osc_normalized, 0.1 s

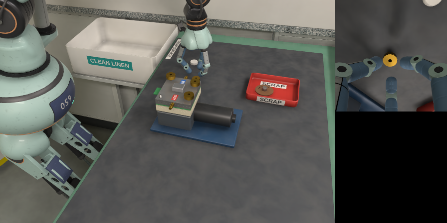R 467 148 61, 1 0 -100, 97 24 1, 31, tips 0 -23 147, 20 12 146, -20 12 146. Base. Camera 595 -674 603, -21 73 -66, 97 23 -6

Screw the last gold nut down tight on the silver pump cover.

[-0.001, 0.002, 0.000, -0.001, 0.001, 0.005, 0.57, 0.000, 0.000, 0.000, 0.000, 0.000, 0.000, 0.000, 0.000, 0.000, 0.000, 0.000, 0.000]
